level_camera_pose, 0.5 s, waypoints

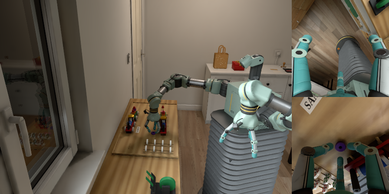R 52 877 1462, -1 100 0, 98 1 22, 41, tips 0 -28 146, 25 14 146, -25 14 146. L 406 566 835, 0 100 0, -96 0 29, 142, tips 0 82 147, 71 -41 147, -71 -41 147. Base. Camera 1697, 0 39 92, 100 0 0
R513719616499600500598501522041t500500500i500500500m500500500 L602641459500600500404500529142t500500500i500500500m500500500 B500500500

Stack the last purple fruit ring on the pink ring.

R513723616500600500598500522026t500507500i493496500m507496500 L601642459500600500404500529142
